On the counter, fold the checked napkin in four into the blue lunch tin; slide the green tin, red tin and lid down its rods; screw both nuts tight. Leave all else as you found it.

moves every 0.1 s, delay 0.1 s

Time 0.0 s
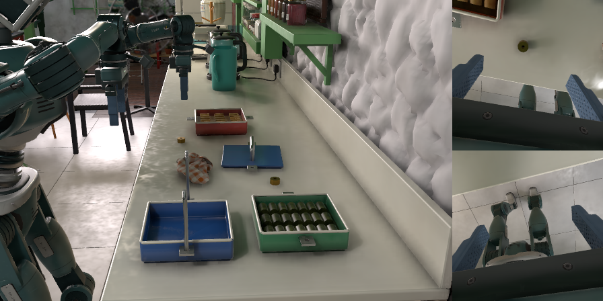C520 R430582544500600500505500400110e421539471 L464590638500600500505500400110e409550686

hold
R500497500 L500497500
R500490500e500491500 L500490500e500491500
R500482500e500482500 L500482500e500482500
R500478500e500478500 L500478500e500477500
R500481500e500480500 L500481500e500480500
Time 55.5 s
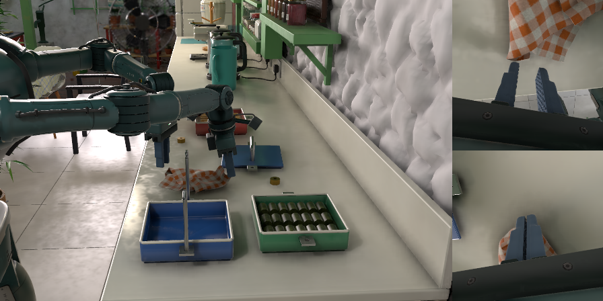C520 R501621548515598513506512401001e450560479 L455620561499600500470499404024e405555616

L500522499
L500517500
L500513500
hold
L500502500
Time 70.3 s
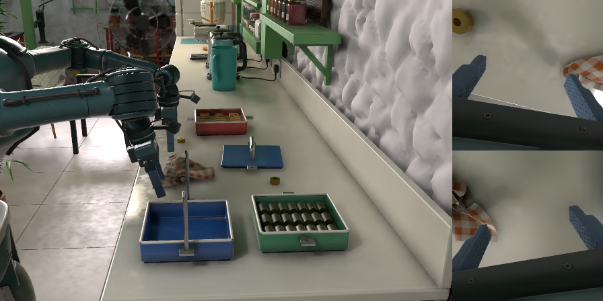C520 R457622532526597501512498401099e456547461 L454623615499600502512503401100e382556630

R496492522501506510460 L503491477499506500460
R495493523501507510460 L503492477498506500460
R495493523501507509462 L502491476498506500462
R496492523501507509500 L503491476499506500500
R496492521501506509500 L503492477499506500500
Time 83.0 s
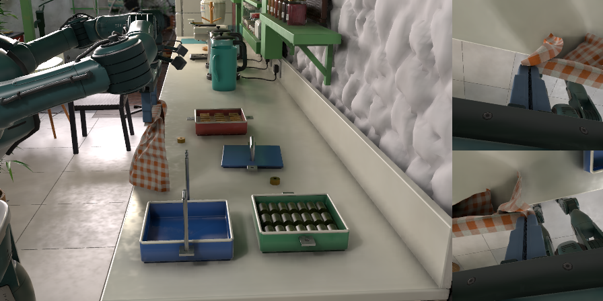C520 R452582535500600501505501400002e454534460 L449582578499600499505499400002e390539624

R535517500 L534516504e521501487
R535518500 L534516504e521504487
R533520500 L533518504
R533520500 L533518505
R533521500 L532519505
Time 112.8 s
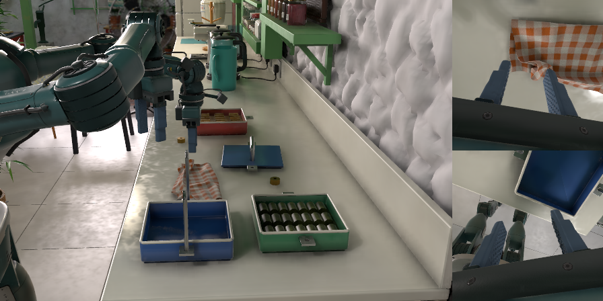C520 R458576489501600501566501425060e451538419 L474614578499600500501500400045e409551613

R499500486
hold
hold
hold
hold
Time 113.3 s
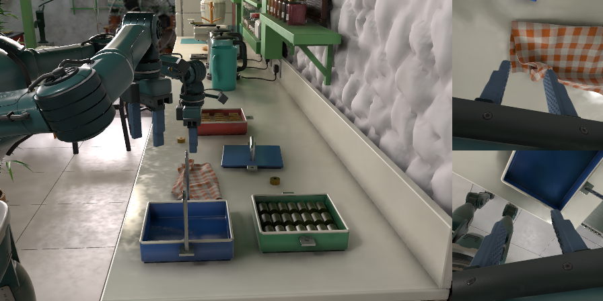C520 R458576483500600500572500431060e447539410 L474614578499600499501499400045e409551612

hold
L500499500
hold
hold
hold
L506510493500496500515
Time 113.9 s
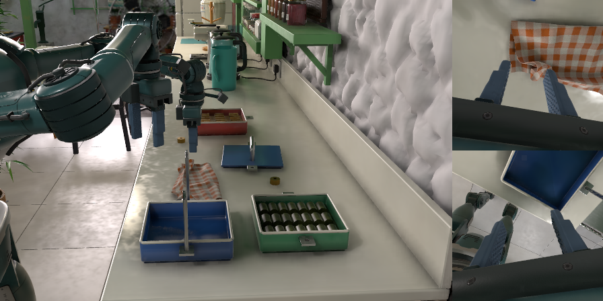C520 R458576483500600500572500431060e447539410 L474614578499600500501500400045e409551612

L512519487500491500500
L515524484500489500500
L513523486500490500500
R500500500 L507522491500494500500
L503520497500497499500
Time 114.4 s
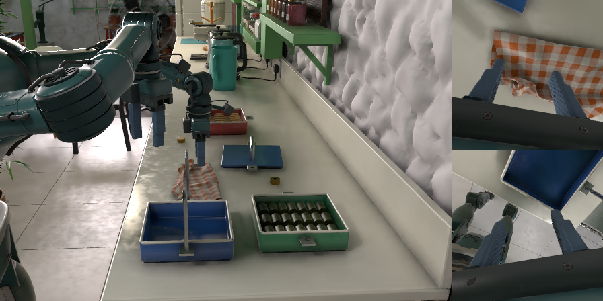C520 R458576483500600500572500431060e447539410 L480623572499600499514500401060e415555606

L501516500
L501512500
hold
hold
L504502500500502500500
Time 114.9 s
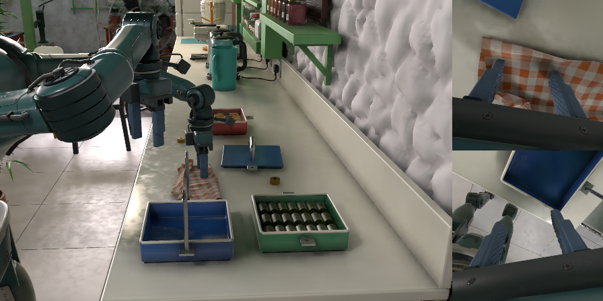C520 R458576483500600500572500431060e447539410 L481630571500600500517500401060e416559604

L507502500500504500500
L510501500500505500500
L510501501500506500500
L511502501500506500500
L510501501500505500500
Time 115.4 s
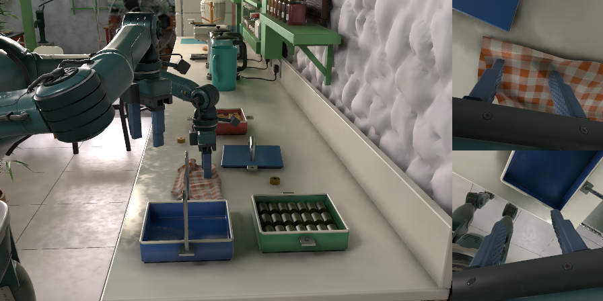C520 R458576483500600500572500431060e447539410 L484630571500600500511500401060e418559602

L510501501500505500500
L510499501500505500500
L506488500
L501476500500501500490
L494471501
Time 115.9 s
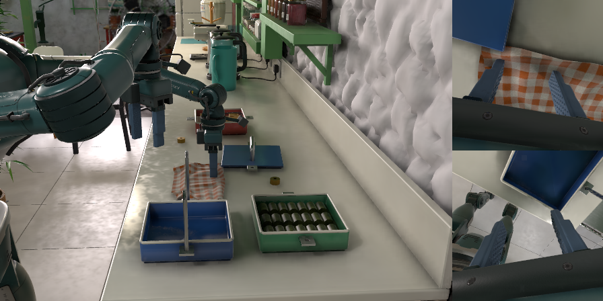C520 R458576483500600500572500431060e447539410 L489628571499600499502499400060e420560598

L486475502
L475480504
L467484505500501500500
L462486506
L462488505
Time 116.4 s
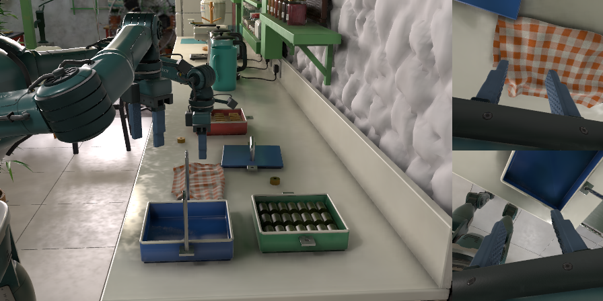C520 R458576483500600500572500431060e447539410 L479616573500600500502500400050e414553607

L475493503
hold
hold
hold
hold
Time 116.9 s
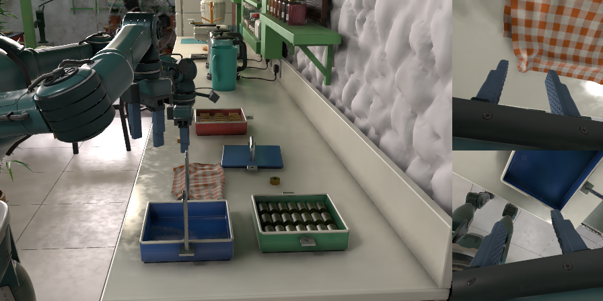C520 R458576483500600500572500431060e447539410 L469613574500600500501500400050e406551615

hold
L500500501
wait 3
R501502524500509500474
R502504548500517500500
R502507560500521500500
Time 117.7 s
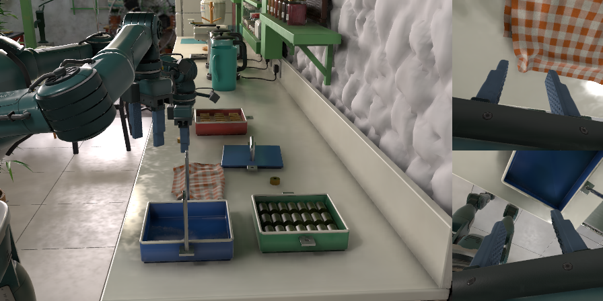C520 R458576486500600501569501427057e449538413 L469613574500600500501500400050e406551615

R502509557500521500500
R502514551500520500500e509497548
R504522546500518499500e506501544 L500500499
R506531542501517499500
R507538536501515500500 L500501501500500500484
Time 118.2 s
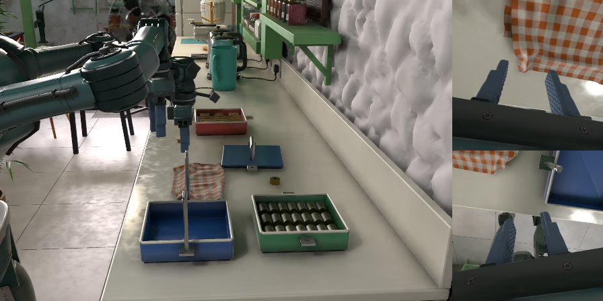C520 R459583514500600500539500408034e456537440 L469613574500600500501500400050e406551614

R507541529501512500500 L498502500
R507543523500510499500 L496504499
R506543517500507499500 L493508499500499500500
R506543512501505500500 L491511500500498500500
R506542508501503500500 L489513500500497500500
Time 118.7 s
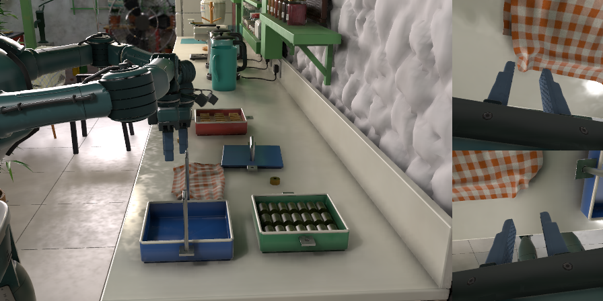C520 R463604529500600500518500402034e457547454 L467615574500600500502500400034e406551615

R505539506 L488512499
R502524504 L492508499
R501508501 L497503500500499500500
L500500500
R500500499
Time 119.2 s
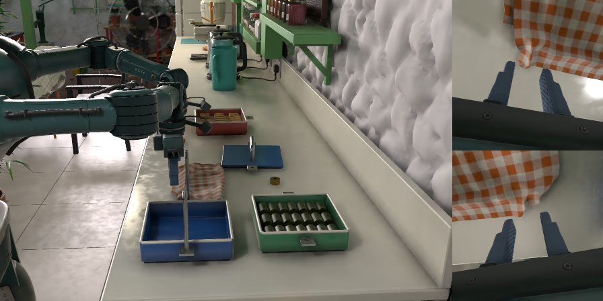C520 R465619532499600500516500401034e457555458 L463619574500600500505500400034e403553617

hold
R500500500
R500505500500502500500 L500505500e501498499
R500515500500504500500 L500515501
R499521500500505500500 L500521501
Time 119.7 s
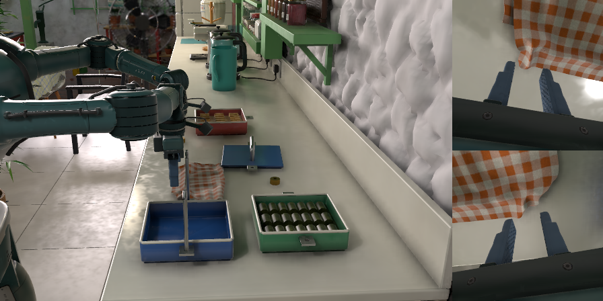C520 R465620532500600501514501401034e457555457 L463621574500600500505500400034e403553617

R499521500500504500500 L500521501
R499517500500503500500 L500517500
R499514500 L499513500
R500508501500500500466 L499509500500500500466
R500504502 L500504499
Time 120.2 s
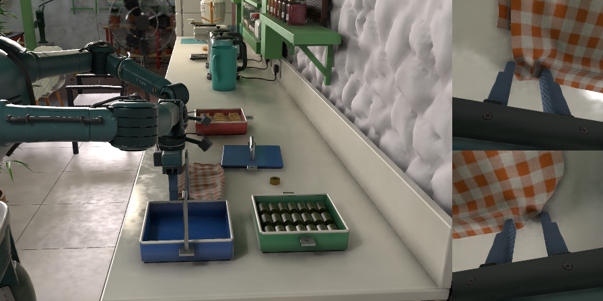C520 R464629532499600501508501400033e457561458 L463630574500600500505500400034e404557617

R500503503 L500503498
R500503503 L501503498
hold
hold
hold
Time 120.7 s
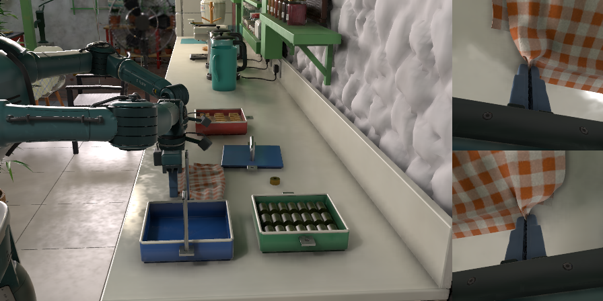C520 R464629534500600501509501400002e457561460 L463630573500600500505500400002e405557616

hold
R501500498 L500500502
R502495498 L501495502
R502490498 L501490502
R502487498 L502486502
R502487498 L501486502
R503487498 L502487503
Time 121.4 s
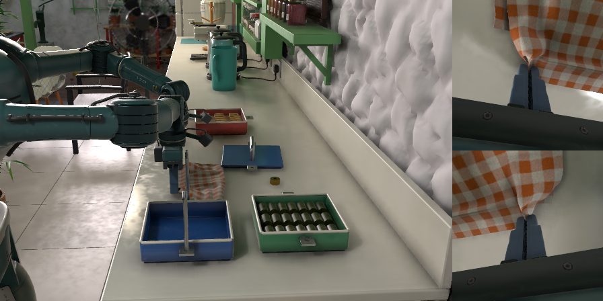C520 R465626534499600501509501400002e457559459 L464626573500600500505500400002e405556616

R502490498 L501490503
L501494502
L500498502
hold
R501499498
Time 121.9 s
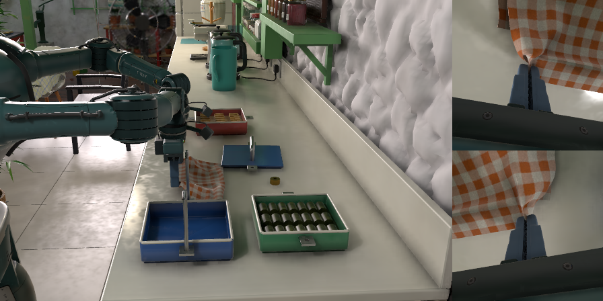C520 R465622534499600501509501400002e457557459 L464622573500600499505499400002e405554616

R505494498499501499500 L504494502
R512484499499502499500 L511483502
R518476499 L518474502
R520475499499502499500 L522473502501500499500
R524476500500503497500 L525474502501500497500
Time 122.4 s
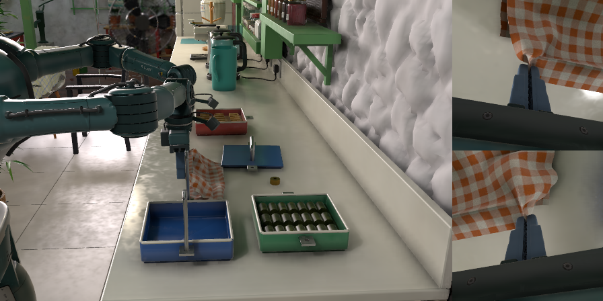C520 R470615534500600501507501400002e457555459 L469615573500600499505499400002e407552614

R527479500500503496500 L528476503501500495500
R529481500499503495500 L531480502501500494500
R529485499499503493500 L532484502501500494500
R530489499500503493500 L534489503501500493500
R530493499500503493500 L535494502501500493500
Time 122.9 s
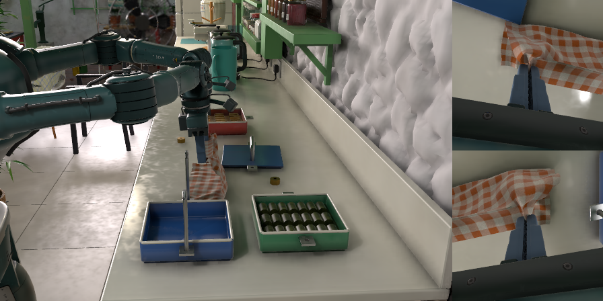C520 R484606534509600501502501400002e456549462 L484605574508600500505500400002e413549608

R529497499499503493500 L535499502501500493500
R529499500499503492500 L535502503501500493500
R516502499500502496500 L522505502501501496500
R493506498500502502500 L497507501501502502500e499499500
R475510498500502507500 L478509500501504506500
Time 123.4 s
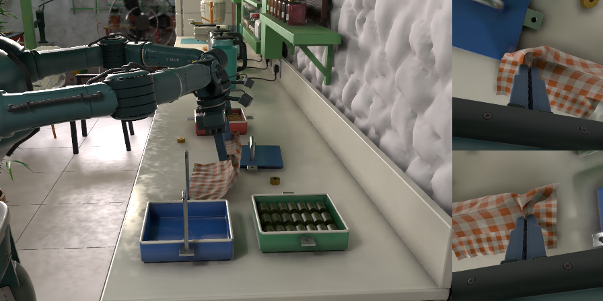C520 R495606535517598501498501400002e455549466 L499606574517599500504499400002e419550599

R470512498500502508500 L472511501500504508500
R471515498500502508500 L472516501500504508500
R473518498500502508500 L473518501500504508500
R475520498499502507500 L474520500500503507500
R478520498499501506500 L476521501500503506500
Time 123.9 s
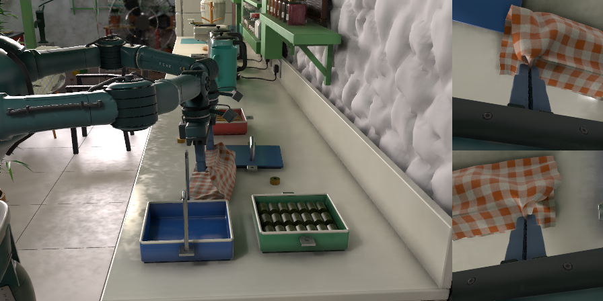C520 R481613534504600501494501400002e456552462 L485614573504600499497499400002e416551605

R481521498500501504500 L480521501
R484521498e501507496 L483522501501502502500
R487521498 L487521501
R490518499 L491518502
R494513499 L494513501
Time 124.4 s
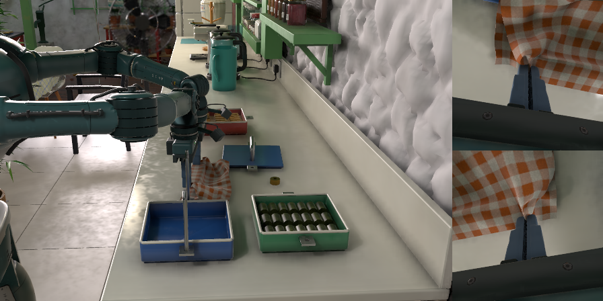C520 R472624534500600501493501400002e456557461 L476624573500600500493500400002e412556609

R498507499 L497506501
hold
hold
hold
R500499499499500500533 L500500502500501500533
hold
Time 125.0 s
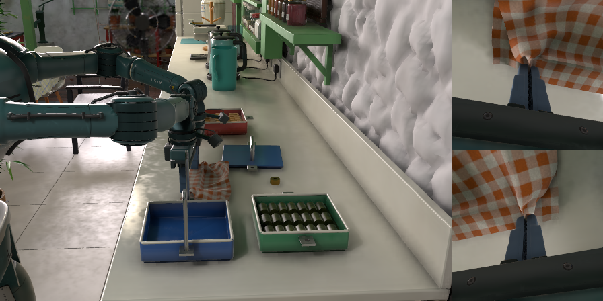C520 R471627534500600501493501400002e456559461 L475627573500600500494500400002e412557609

L500500501500500500500
hold
R500500500
hold
R500490500 L500493500
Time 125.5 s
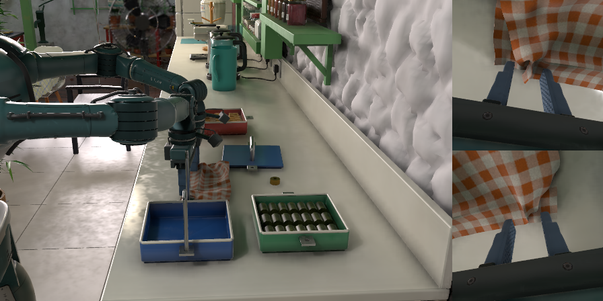C520 R471626534500600500493500400035e456559461 L475627573500600500493500400035e412557610

R500471500 L500481500
R498454498500498500500 L501474501
R495448495500495500500 L503475502500499500500
R492445490500492500500 L505482504500497500500
R489442486500489501500 L508488505500497500500
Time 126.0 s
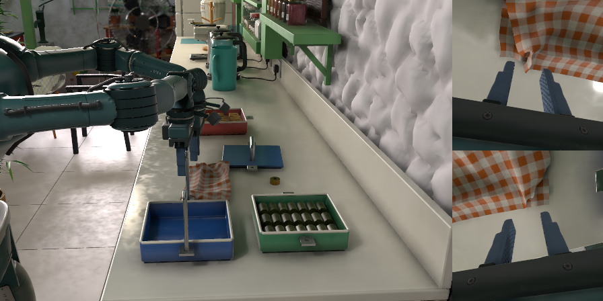C520 R470610533500600500497500400035e457550459 L476618574500600500494500400035e411554610

R487443480500486501500 L509492506500497500500
R487449474500484501500 L508493506500497500500
R488459465500484500515 L507495505500497500515
R490469456500484500500 L505496503
R491480447499483501500 L503498502
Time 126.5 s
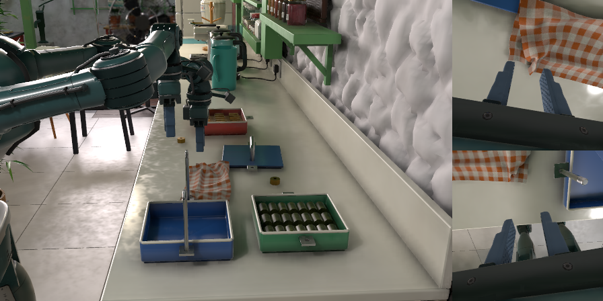C520 R464583521500600501522501402037e456537446 L480613577500600499499499400039e413552608

R493489439499482501500e491499443
R493495435499482501500
R494497433499482501500 L500500500
R495498448500485501500
R497500473
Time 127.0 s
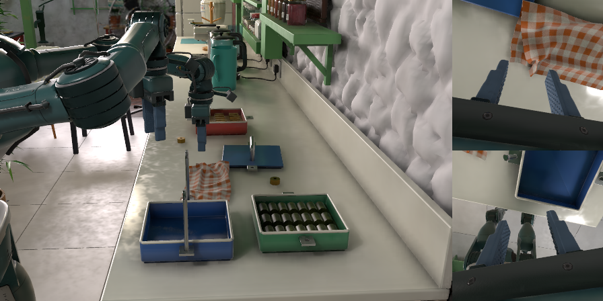C520 R460576489500600501551500414050e450538416 L480613577500600499500499400050e413552608

hold
hold
R501501501499500500500
L503505500500498500486
R500500500 L507516500498496500500
